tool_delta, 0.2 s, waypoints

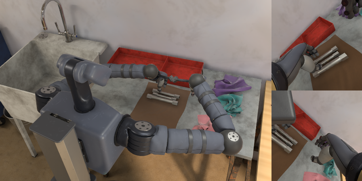R 239 1010 1069, 4 99 16, 24 -17 96, 45, tips 15 17 124, 21 77 126, 4 77 125, -13 77 121, -28 79 110. L 82 1064 1149, 0 100 1, -45 1 -89, 33, tips 14 -23 124, 21 -70 125, 4 -71 125, -13 -72 121, -28 -74 110. Base. Camera 1141, -4 68 73, 100 6 0

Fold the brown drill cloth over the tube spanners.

R501500500501499501501t500500500i500499500m500500500r500500500l500500500 L429480486513500502510t501505500i500494500m500495500r500495500l500495499 B500500500
